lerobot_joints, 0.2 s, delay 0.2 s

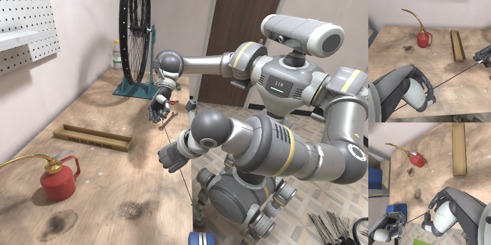R joints 71 64 -47 120 -104 64 -39, 600 -170 1086, 35 88 -31, 42 -44 -79, 5, tips 15 27 91, 15 52 92, 5 37 62, -8 33 55, -18 33 50. L joints 95 15 -69 67 94 -80 39, 644 -54 1045, -59 -32 -74, -79 42 45, 0, tips 14 -33 91, 16 -43 92, 6 -37 57, -8 -34 51, -18 -34 47. Torso joints 223. Camera 938 215 1413, -64 -55 -54, -71 69 13
{"right_j1.pos": 70.8, "right_j2.pos": 64.1, "right_j3.pos": -47.4, "right_j4.pos": 119.9, "right_j5.pos": -104.5, "right_j6.pos": 64.0, "right_j7.pos": -38.7, "right_grip.pos": 6, "right_thumb_x.pos": 14.7, "right_thumb_y.pos": 27.1, "right_thumb_z.pos": 90.8, "right_index_x.pos": 15.2, "right_index_y.pos": 51.9, "right_index_z.pos": 92.3, "right_middle_x.pos": 5.4, "right_middle_y.pos": 36.7, "right_middle_z.pos": 62.2, "right_ring_x.pos": -7.9, "right_ring_y.pos": 33.4, "right_ring_z.pos": 55.4, "right_little_x.pos": -18.2, "right_little_y.pos": 33.1, "right_little_z.pos": 49.7, "left_j1.pos": 94.7, "left_j2.pos": 15.5, "left_j3.pos": -69.3, "left_j4.pos": 66.6, "left_j5.pos": 94.1, "left_j6.pos": -79.6, "left_j7.pos": 38.5, "left_grip.pos": 0, "left_thumb_x.pos": 14.3, "left_thumb_y.pos": -33.2, "left_thumb_z.pos": 90.6, "left_index_x.pos": 15.9, "left_index_y.pos": -43.0, "left_index_z.pos": 91.7, "left_middle_x.pos": 5.5, "left_middle_y.pos": -36.6, "left_middle_z.pos": 57.4, "left_ring_x.pos": -8.2, "left_ring_y.pos": -34.4, "left_ring_z.pos": 50.9, "left_little_x.pos": -18.1, "left_little_y.pos": -33.9, "left_little_z.pos": 46.5, "t1.pos": 223.3}

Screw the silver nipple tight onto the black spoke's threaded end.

{"right_j1.pos": 57.4, "right_j2.pos": 70.9, "right_j3.pos": -47.6, "right_j4.pos": 126.3, "right_j5.pos": -142.0, "right_j6.pos": 31.9, "right_j7.pos": -53.9, "right_grip.pos": 6, "right_thumb_x.pos": 14.7, "right_thumb_y.pos": 26.8, "right_thumb_z.pos": 90.8, "right_index_x.pos": 15.2, "right_index_y.pos": 51.1, "right_index_z.pos": 92.2, "right_middle_x.pos": 5.4, "right_middle_y.pos": 36.8, "right_middle_z.pos": 62.4, "right_ring_x.pos": -7.9, "right_ring_y.pos": 33.4, "right_ring_z.pos": 55.5, "right_little_x.pos": -18.1, "right_little_y.pos": 33.1, "right_little_z.pos": 49.7, "left_j1.pos": 94.8, "left_j2.pos": 15.5, "left_j3.pos": -69.3, "left_j4.pos": 66.7, "left_j5.pos": 94.1, "left_j6.pos": -79.6, "left_j7.pos": 38.6, "left_grip.pos": 0, "left_thumb_x.pos": 14.9, "left_thumb_y.pos": -35.3, "left_thumb_z.pos": 89.6, "left_index_x.pos": 16.3, "left_index_y.pos": -40.8, "left_index_z.pos": 90.4, "left_middle_x.pos": 5.5, "left_middle_y.pos": -36.6, "left_middle_z.pos": 57.4, "left_ring_x.pos": -8.3, "left_ring_y.pos": -34.6, "left_ring_z.pos": 51.1, "left_little_x.pos": -17.9, "left_little_y.pos": -33.9, "left_little_z.pos": 46.5, "t1.pos": 222.8}
